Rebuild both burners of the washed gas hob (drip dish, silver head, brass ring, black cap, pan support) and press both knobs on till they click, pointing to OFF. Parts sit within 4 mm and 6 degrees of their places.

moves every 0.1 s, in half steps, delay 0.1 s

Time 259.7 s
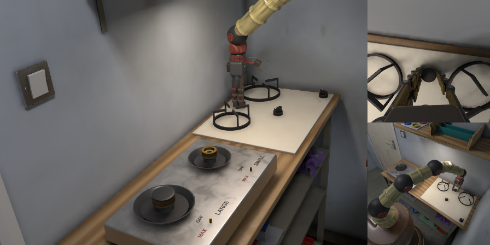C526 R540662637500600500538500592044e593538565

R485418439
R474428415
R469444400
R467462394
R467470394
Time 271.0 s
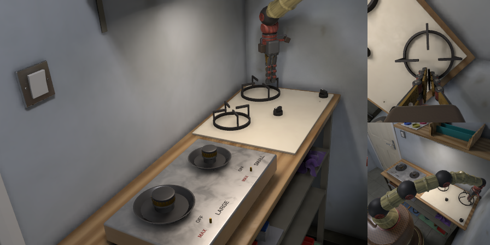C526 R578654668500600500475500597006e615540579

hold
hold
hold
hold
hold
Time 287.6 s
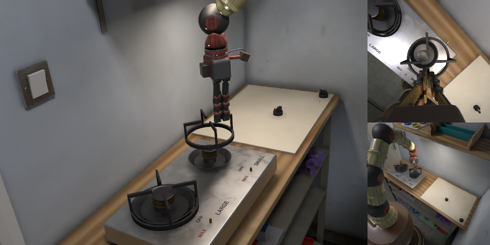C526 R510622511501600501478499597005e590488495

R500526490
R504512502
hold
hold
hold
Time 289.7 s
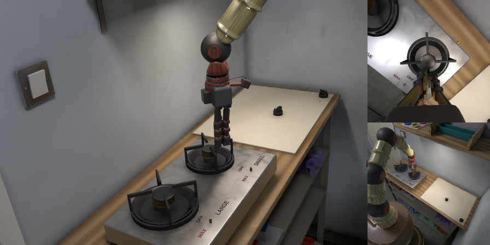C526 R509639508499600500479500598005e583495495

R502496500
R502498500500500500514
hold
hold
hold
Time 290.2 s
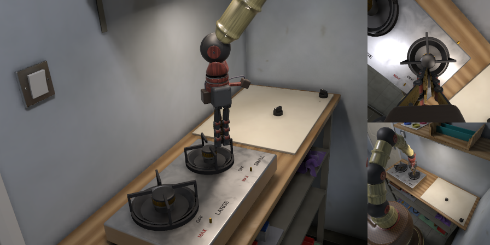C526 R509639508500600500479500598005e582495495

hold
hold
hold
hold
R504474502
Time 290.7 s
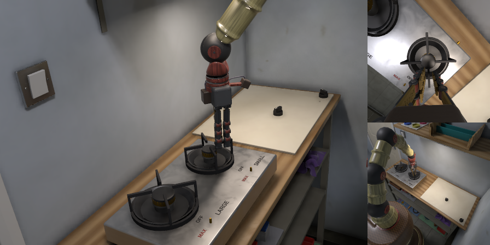C526 R509639508499600500479500598020e582495495

R508452506500502500500
R525438525500508500500
R548442546500514500500
R563458567500518500500
R572478578500522500508
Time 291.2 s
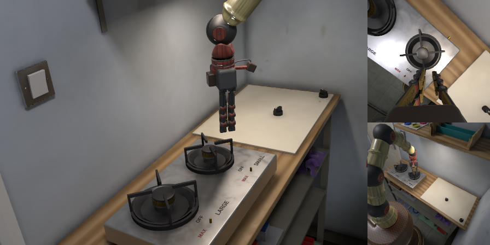C526 R516627515499600500486500599020e590488496

R576496582500524498500
R576504582500524498500
R576508582500524498500
R576510582502524500500
R576510582502526498500
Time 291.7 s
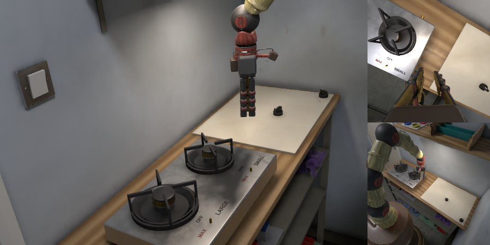C526 R535628537499600499507501600028e601484506

R578512582502526498500
R576512582502526498500
R576512582502528500500
R576510582502528500500
R578512582500528498500
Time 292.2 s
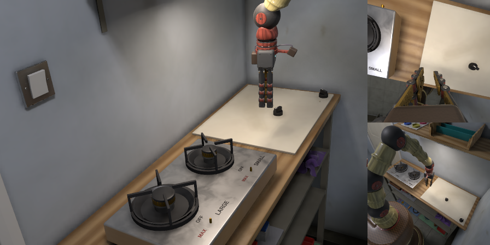C526 R555632558499600500532500595028e609483516

R578512582500530498500
R576512582502530498500
R576512580502528498500
R576512582502528498500
R574510582502530498500
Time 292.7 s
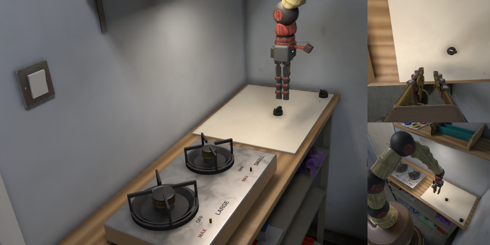C526 R575636580500600499556501583028e617485528

R574512582502530498500
R574512582502528498500
R574510582502526500500
R574510580502526500500
R576512580502526498500
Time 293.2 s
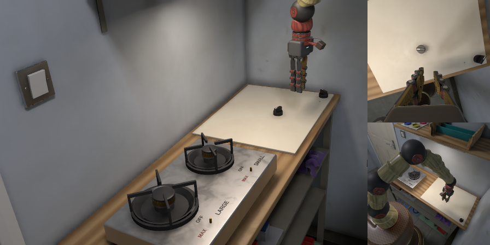C526 R594639602499600499575501566028e625490541

R574512580502526498500
R574512580502526498500
R574512580502524498500
R572514580502524498500
R572516578502522498500
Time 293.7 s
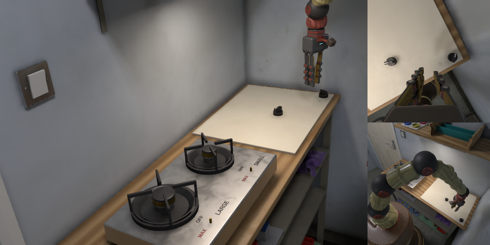C526 R614643624500600499589501546028e634497554

R569522573502520498500
R559526563502518498500
R546530548502514500500
R525528525
R510524508502502498500
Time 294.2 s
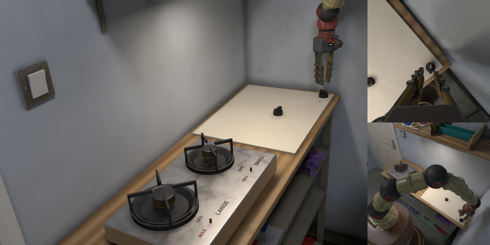C526 R630651642500600499595501531028e642508567

R500512498
hold
hold
R502496498
R502500498
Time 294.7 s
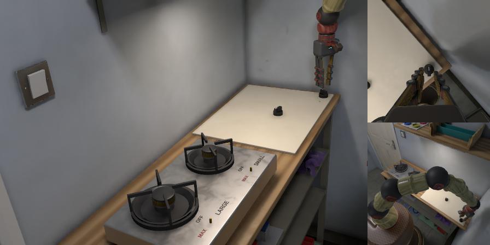C526 R630654642501600500595499531028e642510568

R500518498500502502500
R498536496
R500540496
R500530498502500500500
R500514496
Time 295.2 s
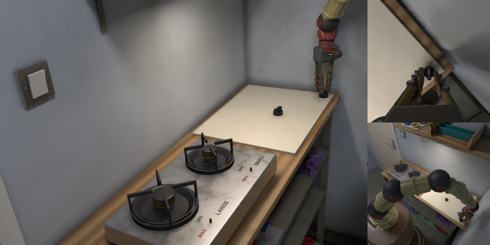C526 R630661642500600499595500530028e642515571

hold
hold
R500498498502500500490
R500498498500500500490
R500498498500500500490
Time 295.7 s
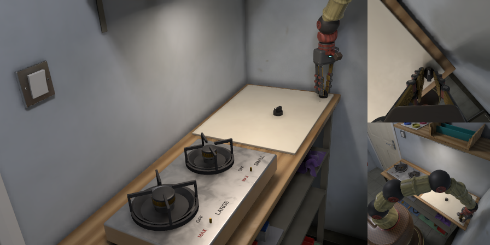C526 R630662642500600501595500530028e641516572

hold
hold
R500498496500500500490
R500498496500500500481
hold
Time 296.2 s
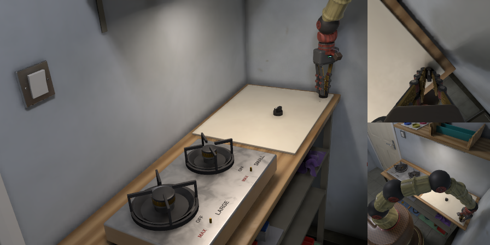C526 R630662642500600500595500530018e641516572

hold
hold
hold
hold
hold
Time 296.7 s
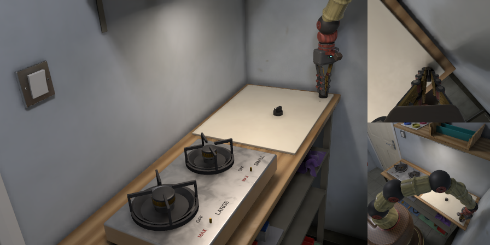C526 R630662642500600500595500530011e641516572

hold
R500496498
hold
hold
R498474494
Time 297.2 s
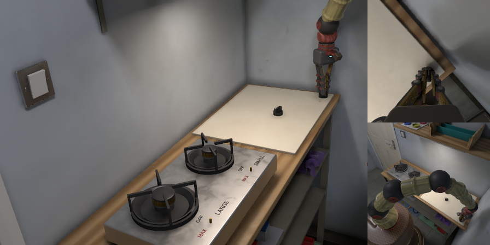C526 R630663642500600500595500530011e641516572

R493454486
R474440461500496502500
R457442434500494500500
R446452417500492500500
R440466409498492500500
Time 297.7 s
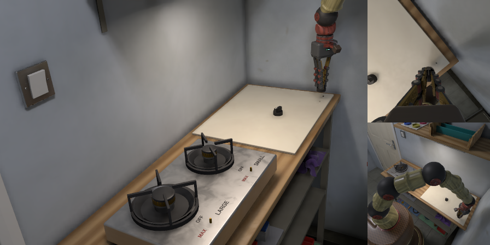C526 R623651632500600501594500533011e639506564

R440476407498492500500
R440482407498492500500
R438484407498492502500
R439486405498492502500
R439486405498492502500
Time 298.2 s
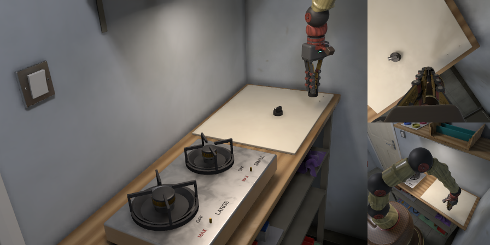C526 R607646608500600501592500540011e631495549

R439484405498492500500
R437484405500490500500
R436486407500490502500
R438486407498490502500
R438486407498490502500
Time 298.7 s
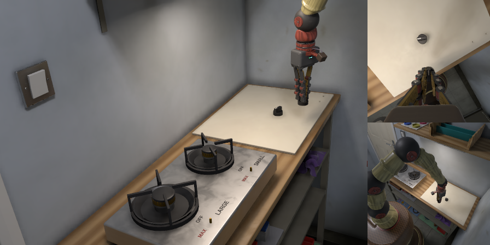C526 R590643583500600502588499548011e623488534

R439486405498490502500
R439486405498490502500
R438484407498490500500
R436484407498490500500
R436486407498490502500
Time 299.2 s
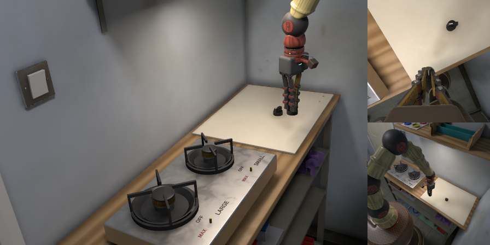C526 R574640558500600501583499555011e617484520

R438486407498490502500
R438486407498490502500
R438484409498490502500
R438486409498490502500
R436486409496490502500
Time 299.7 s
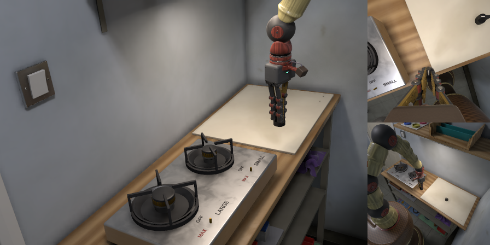C526 R557637533500600502578499563011e611482506

R438486407496488502500
R438484409498488502500
R438484409498490502500
R436486409498490500500
R436486409498490500500
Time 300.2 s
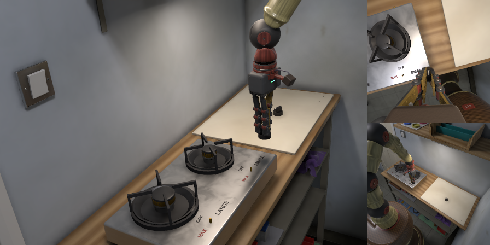C526 R541633508500600501571499570011e605482495

R436486409498490502500
R438486407498492502500
R438484407498492502500
R438484409498490502500
R438486409498490502500
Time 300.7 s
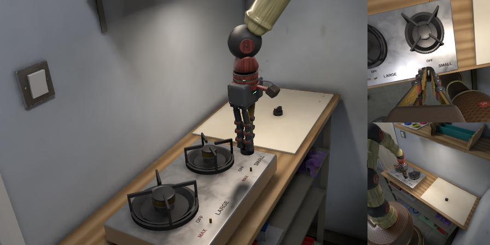C526 R524630484500600501565499576011e597484483

R436486409498492500500
R436486409498492500500
R438486409498492502500
R440488409498492502500
R440490409498492502500
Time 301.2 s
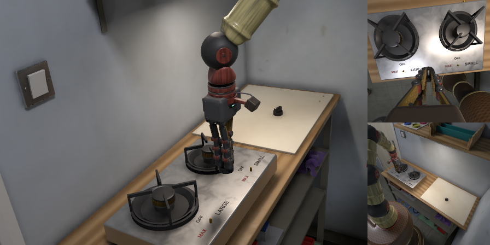C526 R507628459500600501559499581011e588490472

R440496411498492502500
R450506423498494502500
R461514440498496502500
R480518465
R493518486
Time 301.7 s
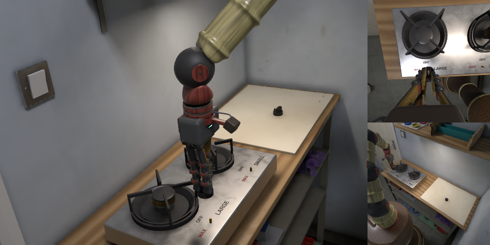C526 R493630439500600500554500584011e578500461

R502512500
hold
Re482504493
R502496500
hold
